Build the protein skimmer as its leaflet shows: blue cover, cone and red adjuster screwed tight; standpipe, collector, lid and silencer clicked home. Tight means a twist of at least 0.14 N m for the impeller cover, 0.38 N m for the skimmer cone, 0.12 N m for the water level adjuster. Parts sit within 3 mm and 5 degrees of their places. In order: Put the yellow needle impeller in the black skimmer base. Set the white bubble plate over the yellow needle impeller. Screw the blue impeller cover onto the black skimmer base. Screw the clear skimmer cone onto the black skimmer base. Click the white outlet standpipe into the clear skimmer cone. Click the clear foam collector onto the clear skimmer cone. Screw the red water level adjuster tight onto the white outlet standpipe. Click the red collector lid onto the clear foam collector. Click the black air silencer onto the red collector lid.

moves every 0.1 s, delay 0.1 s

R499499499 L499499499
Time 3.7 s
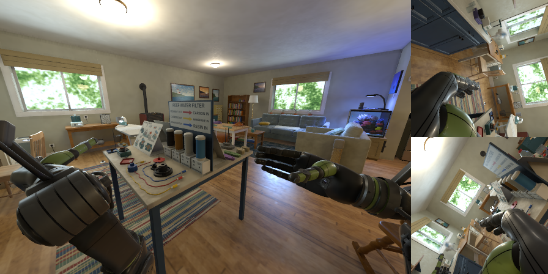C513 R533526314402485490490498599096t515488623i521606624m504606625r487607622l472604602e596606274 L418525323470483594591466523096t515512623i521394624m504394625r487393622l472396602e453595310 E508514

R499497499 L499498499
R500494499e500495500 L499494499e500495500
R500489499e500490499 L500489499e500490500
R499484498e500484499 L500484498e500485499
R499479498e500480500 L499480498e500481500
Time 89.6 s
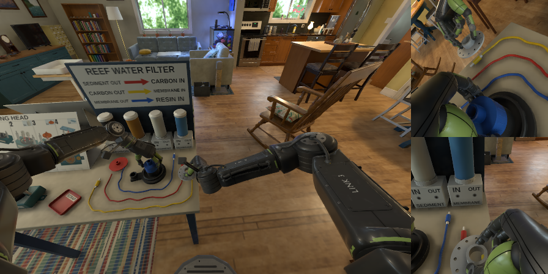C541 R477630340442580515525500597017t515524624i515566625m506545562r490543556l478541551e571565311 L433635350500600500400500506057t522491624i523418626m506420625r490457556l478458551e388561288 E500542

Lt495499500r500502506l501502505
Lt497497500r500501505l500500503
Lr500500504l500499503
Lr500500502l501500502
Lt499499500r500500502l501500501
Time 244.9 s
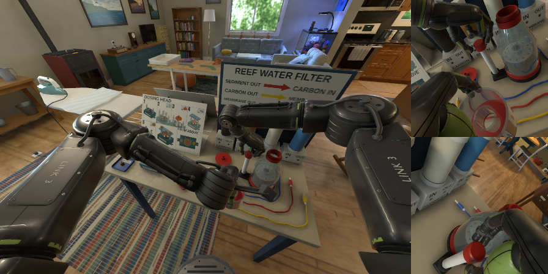C541 R544611351500600500600500494038t516521624i525573626m506574625r490542558l478541552e575539312 L521609307516599496475500403084t515501624i524402626m506402625r490457556l478458551e434550315 E500542

Ri499500500l500499504
R499501502499491500500m500499500r500500503l500500503
R499501501500479500500r500500502l500500502e517489492
R499500501500467500500i500499500r500500502
R499500501500457499500r500500502
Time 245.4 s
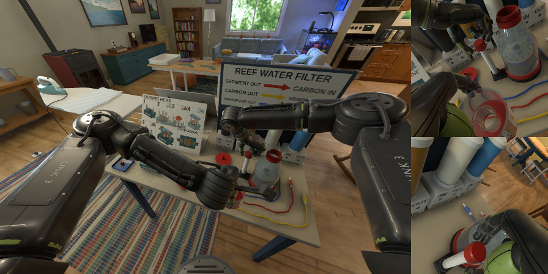C541 R544611351500600500599500516041t515519624i523575625m506575625r490540563l478540558e576537311 L521609307516599496475500403084t515501624i524402626m506402625r490457556l478458551e434550315 E500542

R499500501500452499500r500500502l501500501
R499500500500452500500e541491476
R499501500500452500500
R499501501500451500500l500499501e546497468
R500500501500451500500
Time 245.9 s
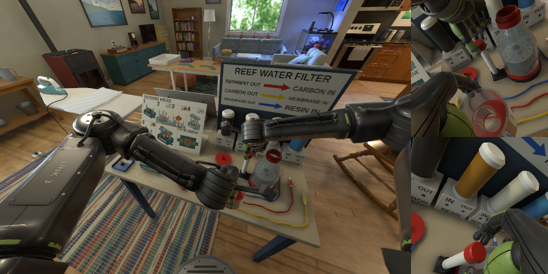C541 R544611350500600499549500587040t515519624i523574625m506575625r490540566l479540559e592533303 L521609307516599496475500403084t515501624i524402626m506402625r490457556l478458551e434550315 E500542

R500500501500452500500e540502465
R500501501500454500500
R500501502500456500500e527499471
R500501502500460500500e517493478
R500500503500468501500
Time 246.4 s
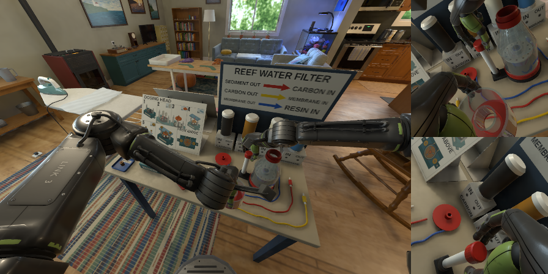C541 R544611350501600499465501594040t515519624i523574625m506575625r490540566l479539560e608532290 L521610307516599496475500403084t515501624i524402626m506402625r490457556l478458551e434550316 E500542

R500500503500473501500e512503487
R501500503500474500500e514516489
R501501503500473499500e516530490
R501502502500471499500e514537493
R500501501500470500500e511536494
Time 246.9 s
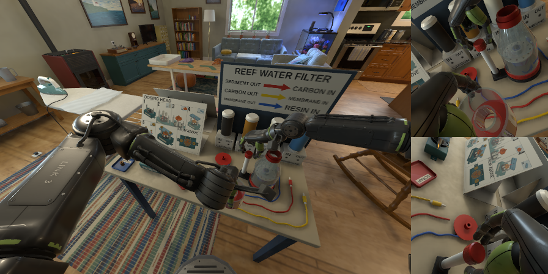C541 R545611351501600499422501563040t515519624i523574625m506575625r490540566l479539560e611536287 L521609307516599496475500403084t515501624i524402626m506402625r490457556l478458551e434550316 E500542

R499500501500466500500e504535500
R499502501500458500500
R499502502500452500500
R499501502500450500500
R498501502500451499500
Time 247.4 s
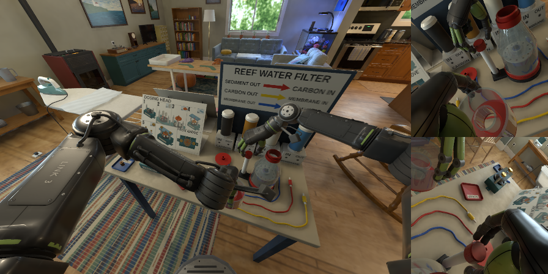C541 R545611351500600500400500493040t515519624i523574625m506575625r490540566l479539560e607552294 L521610307516599496475500403084t515501624i524402626m506402625r490457556l478458551e434550316 E500542

R498501502500451499500e467503527
R499501502500454499500
R499500502500460499500e471495519
R499501502500468499500
R499501502500475498500
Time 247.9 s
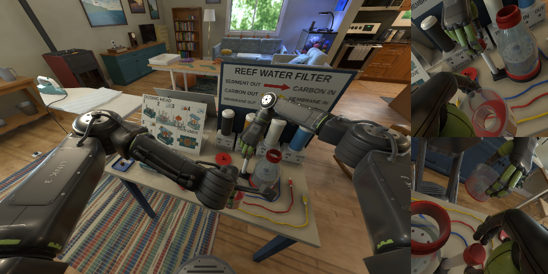C541 R545611351499600500438499422040t515519624i523574625m506575625r490540566l479539560e588554308 L521609307516599496475500403084t515501624i524402626m506402625r490457556l478458551e434550315 E500542

R499501502500483498500
R499501502500493499500
hold
R500501502
hold
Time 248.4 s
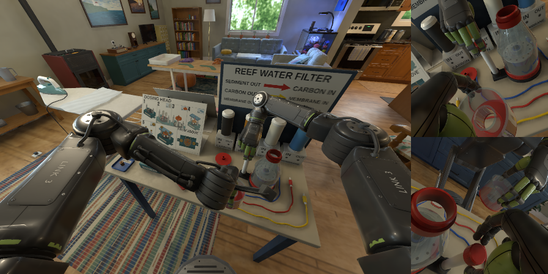C541 R545611351500600500455500411040t515519624i523574625m506575625r490540566l479539560e581553311 L521609307516599496475500403084t515501624i524402626m506402625r490457556l478458551e434550315 E500542

hold
R499500503
R500500504t500505500i500495500m500495500
hold
Ri500495500m500495500
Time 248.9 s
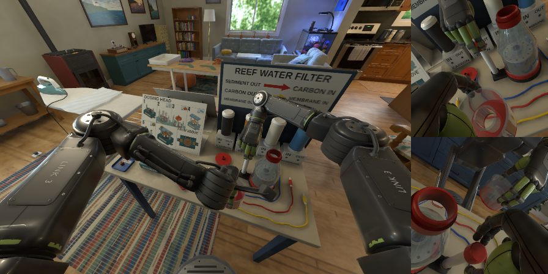C541 R545611351500600500455500411036t515521624i524572625m506572625r490540566l479539560e581553311 L521609307516599496475500403084t515501624i524402626m506402625r490457556l478458551e434550315 E500542

Rt500504500i500495500m500498500
Rt500504500i500495500m500500499
Rt500504500i500499500m500501500
Rt500504500i500501500
Rt499500500i500497499
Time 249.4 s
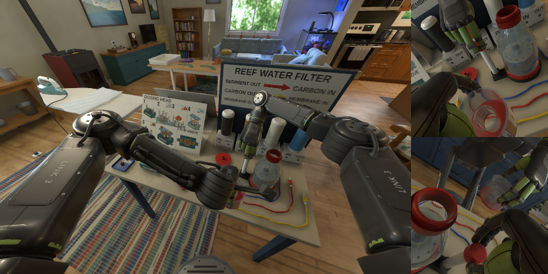C541 R545610351500600500455500411028t515527624i524569626m506571625r490540566l479539560e581553311 L521609307516599496475500403084t515501624i524402626m506402625r490457556l478458551e434550315 E500542

Rt500503499i499494499m500497499l500500499
Rt500506498i499492498m500495498r500500497l501500497
R499501502500505500500t501508498m500496499
R499501502500515500500t501509498r500500497
R499500502500527500500t501510498i499493499m500496499r500500497l501501497e531497485
R500501502500537500500t501511497i499492498
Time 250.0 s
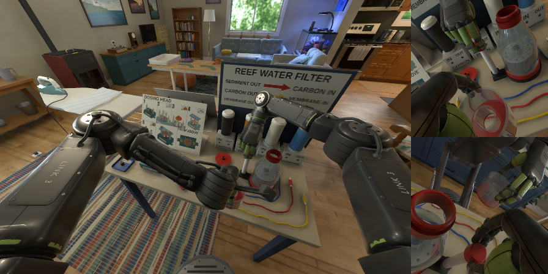C541 R546611351500600500446500416026t515528624i524568625m506570625r490540563l479539557e584554310 L521609307516599496475500403084t515501624i524402626m506402625r490457556l478458551e434550315 E500542

R500501502501543500500m500495498r500500497
R499501502501546500500r500500497l500500498e547498467
R499501502500546501500i499491498l500500498
R499500502500546501500t502510497m499495499r500501497l500500498e540493465
R499500502501546500500
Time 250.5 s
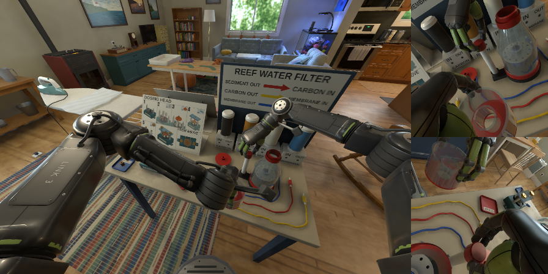C541 R545611351501600499402501478025t515529624i524568626m507570625r491540559l479540553e602553298 L521610307516599496475500403084t515501624i524402626m506402625r490457556l478458551e434550316 E500542

R499501502501545500500e529485467
R499501501501543501500r499501499l500501499
R499500501500536501500e516483478
R499500502500532500500
R499501502500531500500r500501499l500501499
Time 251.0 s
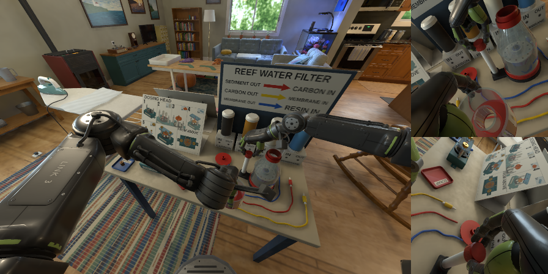C541 R545611351500600500416500554025t515529624i525567626m506570625r490542557l479540551e613544287 L521609307516599496475500403084t515501624i524402626m506402625r490457556l478458551e434550316 E500542

R499501501500531500500e508499489
R499501500500532500500e509513491
R499501501500536500500e504517497
R499501502500542500500
R499501501500545500500
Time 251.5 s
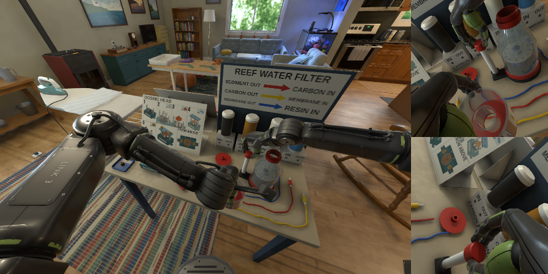C541 R545611351500600500462500592025t515529624i525567626m506570625r490542556l478541551e613545287 L521609307516599496475500403084t515501624i524402626m506402625r490457556l478458551e434550315 E500542

R499500501500546500500
R498501502500546500500
R499501502499545500500
R499501501499545500500e473498522
R499501501499545499500
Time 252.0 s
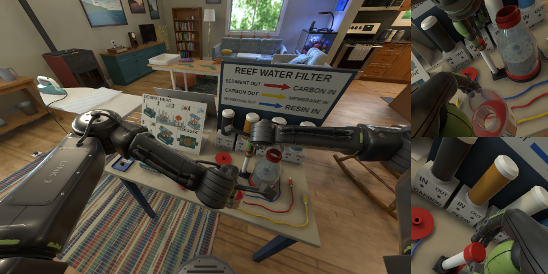C541 R544610351499600500544500590025t515528624i525567626m506569625r490542556l478541551e601547299 L521609307516599496475500403084t515501624i524402626m506402625r490457556l478458551e434550315 E500542

R499501501499545499500e474500517
R499501501500545500500e474491514
R499501501500541500500e475482511
R499500501499536500500e479479507
R499500501499528500500e484481504
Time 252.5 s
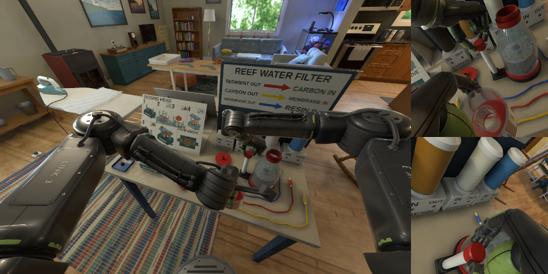C541 R545611351500600500596500528025t516528624i525567626m506569625r490542556l478541551e582544310 L521610307516599496475500403084t515501624i524402626m506402625r490457556l478458551e435550315 E500542

R499500501500521500500t500510498i498492498m500497499r500501500e492487501
R499500501500513500500t500505499i499497499m500499500
Rt501500500i500501500m500501500r500499500
Rt500498500i500503500m500503500r500499500
Rt500496500i500505500m500505500
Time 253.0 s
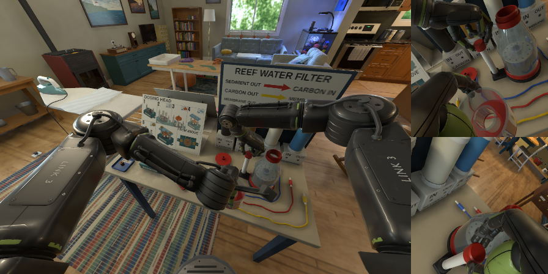C541 R545611351500600500600500494026t516527624i525567626m506569625r490543556l478541551e574539312 L521610307516599496475500403084t515501624i524402626m506402625r490457556l478458551e435550315 E500542

Rt500494500i500508500m500505500r500499502l500499503
Rt499494500i499506500m500503500r500499506
Ri499503500r500499505l501498506
Rl500499503
R499501502500492500500i500499499r500500502
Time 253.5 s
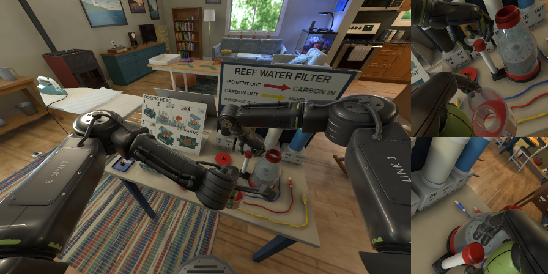C541 R545611351500600500600500494040t515520624i524575626m506574625r490541561l478540554e575539312 L521610307516599496475500403084t515501624i524402626m506402625r490457556l478458551e434550315 E500542

R499501501500481500500r500500502l500500502e517490492
R499500501500468500500i500499500
R499500501500458499500r500500502
R499501501500453499500r500500502l500500502e536489481
R499501501500451500500
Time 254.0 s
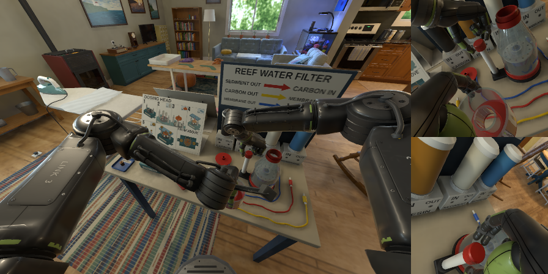C541 R545611351500600500592500538040t515519624i524574625m506574625r490541563l478539557e581535309 L521609307516599496475500403084t515501624i524402626m506402625r490457556l478458551e434550315 E500542

R499500501500451500500r500500502
R499500500500452500500l501500501e544496469
R499500501500452500500
R499501501500451500500
R500501501500453500500e536503466
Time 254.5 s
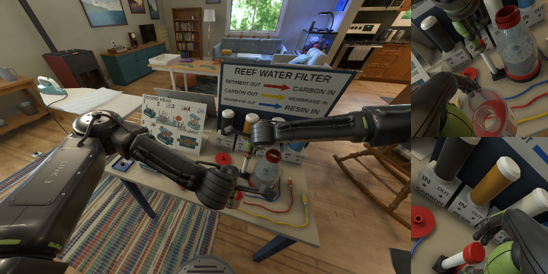C541 R544611351500600499525501597040t515519624i524574625m506574625r490541566l479539559e600532297 L521609307516599496475500403084t515501624i524402626m506402625r490457556l478458551e434550316 E500542

R501501501500456500500
R500501502500461500500e517493478
R500500503500468501500
R500499503500473500500
R500500503500475500500e514515489
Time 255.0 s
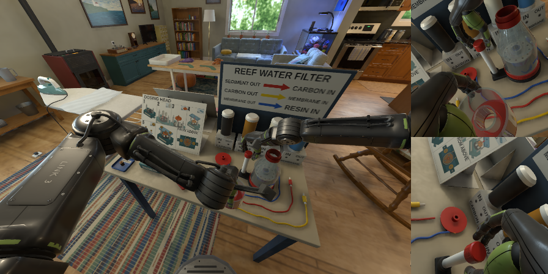C541 R544611350501600499450501586040t515519624i524574625m506574625r490541566l479539560e608530288 L521609307516599496475500403084t515501624i524402626m506402625r490457556l478458551e434550316 E500542

R501501503500473500500e518530489
R501502502500471500500e516536491
R500501501500470500500e512536493
R500501501500468500500
R500501501500462499500
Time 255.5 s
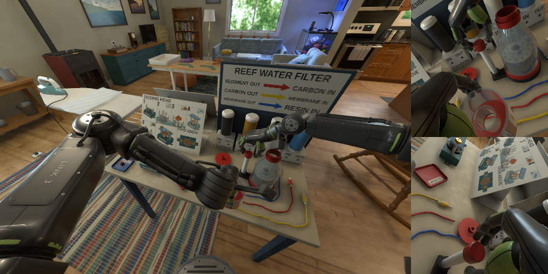C541 R545611351500600499414501551040t515519624i524574625m506574625r490541566l479539560e612543288 L521609307516599496475500403084t515501624i524402626m506402625r490457556l478458551e434550315 E500542

R498501502500457499500
R498501502500453500500
R499501502500451500500e475508524
R499501502500451500500
R498501502500453499500
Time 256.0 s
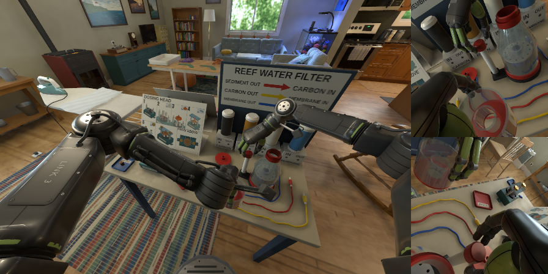C541 R545611351500600500404500472040t515519624i524574625m506574625r490541566l479539560e601551299 L521609307516599496475500403084t515501624i524402626m506402625r490457556l478458551e434550315 E500542

R498502502500457499500e469500520
R499501502500464499500
R500501502500472498500
R500502502500480498500
R499501502500490499500
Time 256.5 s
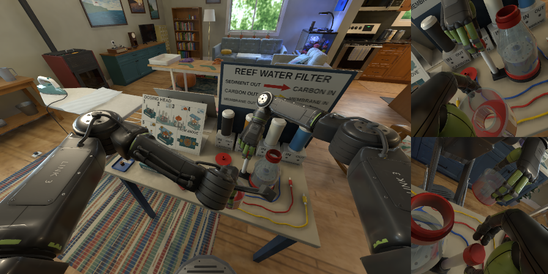C541 R545611351499600500447499415040t515519624i524574625m506574625r490541566l479539560e583552310 L521610307516599496475500403084t515501624i524402626m506402625r490457556l478458551e434550315 E500542

hold
R499501502500499499500
hold
hold
R499500503
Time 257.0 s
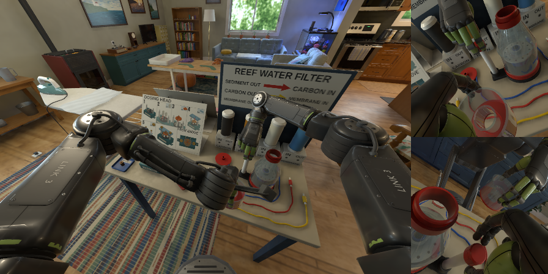C541 R545611351500600500456500410040t515519624i524574625m506574625r490541566l479539560e580553311 L521610307516599496475500403084t515501624i524402626m506402625r490457556l478458551e434550315 E500542

R500500503t500505500i500495500m500496500
hold
Ri500495500m500496500
R499501502t500504500i500494500m500496500
Ri500495500m500496500
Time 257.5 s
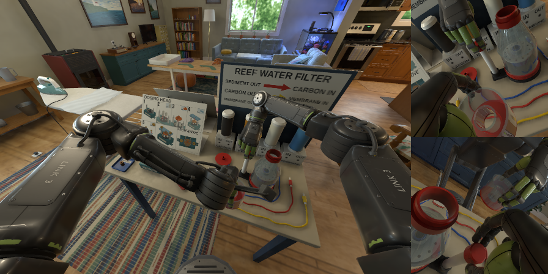C541 R545611352500600500456500410032t515524624i524569625m506571625r490541566l479539560e580552311 L521610307516599496475500403084t515501624i524402626m506402625r490457556l478458551e434550315 E500542

Rt500503500i500499500m500501500
Rt500503500
Ri499496499m500498499
Rt501509498i499491498m500493499r500500498l500500498
Rt501516495i498487496m500489497r500500497
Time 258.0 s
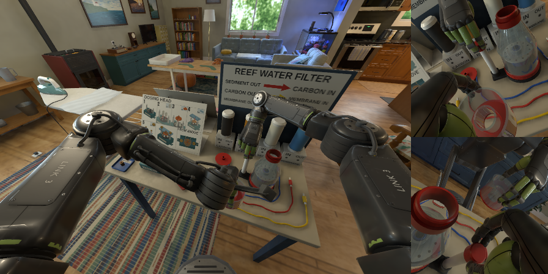C541 R545611352500600500456500410026t515527624i524567626m506569625r490541566l479539559e580553311 L521610307516599496475500403084t515501624i524402626m506402625r490457556l478458551e434550315 E500542

R499501502500502500500t501514496i499489497m500492498l501500497
R499501503500511500500t501516495i498489497m500492497r500500497
R499501503500521500500t502518495i498489497m500491497r500500497l501500497
R500501502500533500500t502519494i498488497e537497482
R500501502501541500500r499500497l500500498
R500501502501545500500t502518494r499500497l500500498
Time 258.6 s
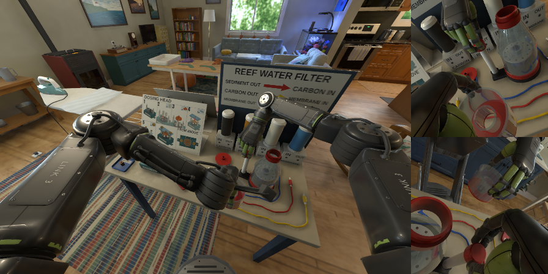C541 R545611352501600499431500427024t515528624i524566625m506569625r491540561l480539555e588552308 L521610307516599496475500403084t515501624i524402626m506402625r490457556l478458551e434550316 E500542

R500501502500546501500e546497467
R500501502500547501500r500501497l500501498
R500501502501546501500e537491465
R500501501501545500500
R499501501500545500500m499490496r500501499l500501499e524483472
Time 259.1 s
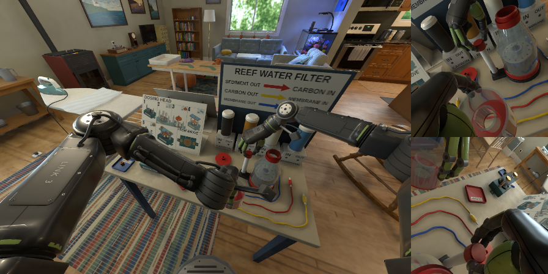C541 R545611352501600500400501503024t515528624i525566626m506569625r490541557l479540552e607550294 L521610307516599496475500403084t515501624i524402626m506402625r490457556l478458551e434550316 E500542

R499501501500540501500
R500501501501534501500e512481482
R500501501500531500500r500501499l500501499
R499501500500530500500e507494489
R499501499500531500500e508507490
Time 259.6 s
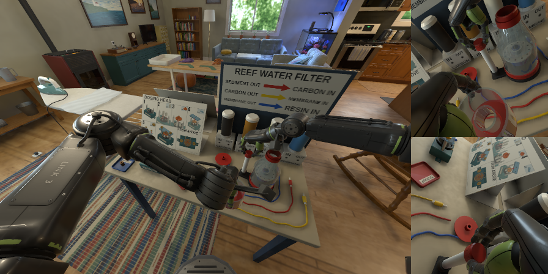C541 R545611351500600500426500567024t515529624i524566626m506569625r490542556l478541551e612540287 L521610307516599496475500403084t515501624i524402626m506402625r490457556l478458551e434550316 E500542

R499501499499532500500e509517492
R499501500499537499500e504521499
R500501501500543499500
R500501501500546500500
R500501501500546500500
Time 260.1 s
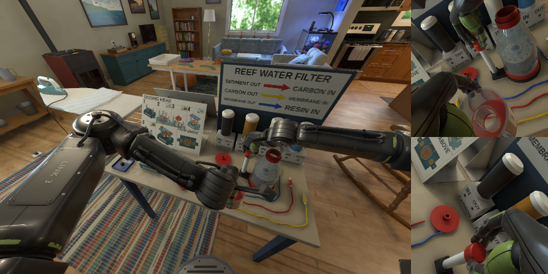C541 R544611351500600499482500598024t515529624i525566626m506569625r490542556l478542551e611546289 L521609307516599496475500403084t515501624i524402626m506402625r490457556l478458551e434550315 E500542

R499502501500546499500
R499501501500546499500e474500523
R500501501499545499500e473495521
R500501501499545499500
R500501500499545500500e474499516
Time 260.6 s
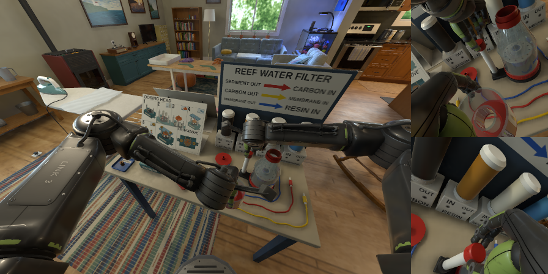C541 R544611352499600500563500578024t516528624i524566626m506568625r490542556l478542551e596546303 L521609307516599496475500403084t515501624i524402626m506402625r490457556l478458551e434550315 E500542

R499501500499544500500e474488513
R500501501499539500500e476482510
R500501501499534499500e480480506
R500501500499527500500e486482503
R500501500500520500500t507520495i498492497r499501500e493490501
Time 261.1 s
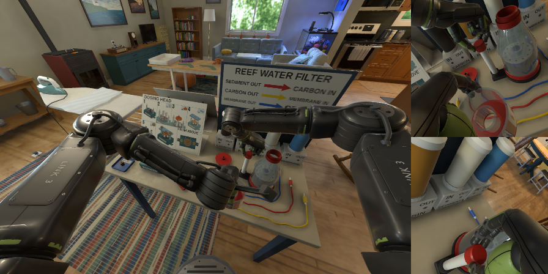C541 R545611352500600500599500513023t511527623i524563625m506568625r490542556l478542551e578541311 L521609307516599496475500403084t515501624i524402626m506402625r490457556l478458551e435550315 E500542

R500501500500511500500
R500501501499504500500t510520494
hold
R499501500
R499501500t512520494
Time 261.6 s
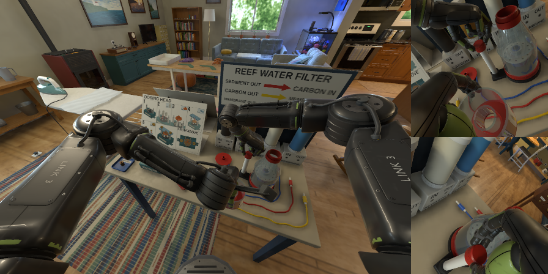C541 R545611352501600500600499494023t510527623i524563625m506568625r490543556l478542551e574539312 L521609307516599496475500403084t515501624i524402626m506402625r490457556l478458551e435550315 E500542

R499501500500504500500
R500501501500509500500
Rt513520494i497491497
R499501500499503501500
hold
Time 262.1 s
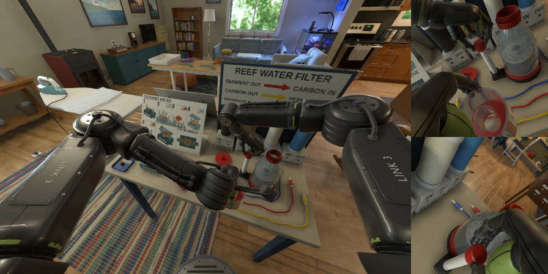C541 R545611352501600500599499487023t511528623i525563625m506569625r490543556l478542551e573539313 L521609307516599496475500403084t515501624i524402626m506402625r490457556l478458551e435550315 E500542

R499501500500501500500
Rt514520494
hold
hold
R499501501499504500500t504519494m500488496e503493498
